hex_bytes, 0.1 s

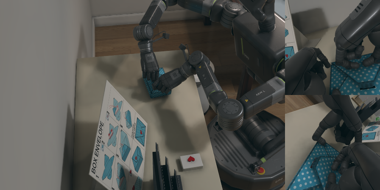R 9 1313 1320, 1 100 -5, 25 -5 -97, 0, tips 18 37 107, 18 58 108, 6 43 74, -10 40 66, -22 39 60. L 43 1311 1262, -34 93 17, 84 22 49, 32, tips 16 -15 108, 16 -79 109, 7 -44 74, -9 -41 66, -22 -39 59. Camera 1352, -2 73 68, 100 3 0

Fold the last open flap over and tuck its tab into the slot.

80180180C800800800FFF800800800800800800800800800800800800800800800800800800800800800A6A800800800800800800800800800800800800800800800
